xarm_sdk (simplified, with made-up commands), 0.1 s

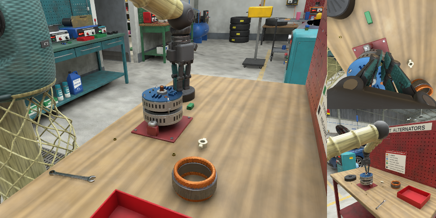R 785 -170 152, 1 -1 -100, 58 -81 1, 9. Camera 802 -954 424, -10 90 -42, 100 9 -4
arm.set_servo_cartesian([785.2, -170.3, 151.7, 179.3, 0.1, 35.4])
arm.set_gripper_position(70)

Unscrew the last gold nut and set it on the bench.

arm.set_servo_cartesian([781.6, -166.1, 151.4, 179.4, 0.1, 62.4])
arm.set_gripper_position(49)
